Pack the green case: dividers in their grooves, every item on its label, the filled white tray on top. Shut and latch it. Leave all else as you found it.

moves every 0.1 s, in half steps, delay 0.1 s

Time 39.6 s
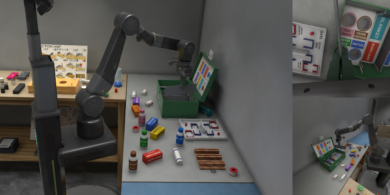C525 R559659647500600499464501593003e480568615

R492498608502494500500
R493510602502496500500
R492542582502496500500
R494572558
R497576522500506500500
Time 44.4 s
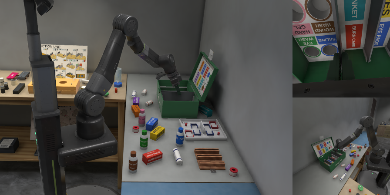C525 R561683666540591502494500600003e477571625

R496542497
R497548495
R499548496
R499542496
R499530496
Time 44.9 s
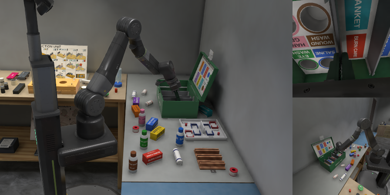C525 R560694666540592502494500600003e482576630

R499518496
hold
hold
hold
R498498498500500500500
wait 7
R498498498500500500525
hold
hold
hold
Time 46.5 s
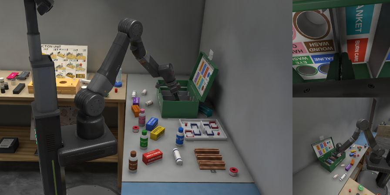C525 R560696666540592502494500600003e483577631

hold
hold
R500494500
R498472498
R497446495
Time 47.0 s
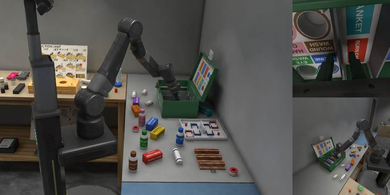C525 R560695666540592502494500600028e482576630

R495418493
R486410486500498502520
R463432460499494506500
R441462437499490510500
R428486423498488514500
